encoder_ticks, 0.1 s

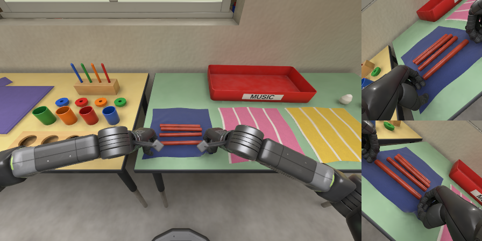R joints 52 42 -58 126 33 -83 59, 445 -107 14, -1 10 -100, 98 19 1, 0, tips 17 47 118, 21 58 123, 4 62 123, -12 63 122, -28 65 109. L joints 70 48 -79 127 37 -75 72, 445 111 14, -1 -10 -99, -99 17 0, 18, tips 16 -32 124, 21 -65 125, 4 -65 124, -13 -67 121, -28 -69 109. Torso joints 206. Base. Head 0 40. Camera 141 0 511, 68 0 -74, 0 -100 0
2641,2526,1391,3484,2425,1106,2721,0,17,47,118,21,58,123,4,62,123,-12,63,122,-28,65,109,2846,2591,1153,3489,2469,1199,2873,18,16,-32,124,21,-65,125,4,-65,124,-13,-67,121,-28,-69,109,206,0,0,2048,2049,2503

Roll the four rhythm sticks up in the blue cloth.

2641,2525,1391,3483,2426,1107,2721,0,17,51,117,21,54,122,4,59,123,-12,60,122,-28,61,109,2845,2591,1153,3488,2470,1200,2872,25,15,-27,125,21,-66,125,4,-68,126,-13,-68,121,-28,-69,109,206,0,0,2048,2049,2503
